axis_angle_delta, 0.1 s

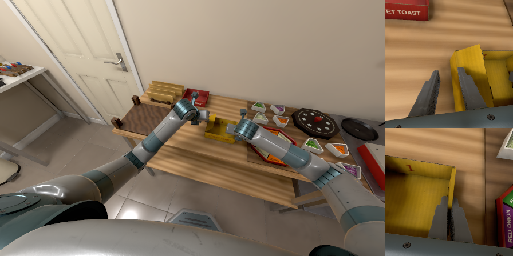R 619 -166 23, 57 -8 -82, -13 -99 0, 6. L 643 24 73, 55 -29 -78, -11 -96 27, 35. Base. Camera 131 11 625, 62 10 -77, 15 -99 0

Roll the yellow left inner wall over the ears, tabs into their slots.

right position: 0.0 0.2 0.0; rotation: 0.76 -0.14 0.63 0.3; gripper: 0.5
left position: -0.3 -1.6 -0.6; rotation: -0.35 0.16 -0.92 0.6; gripper: 3.6
base: 0.0 0.0 0.0
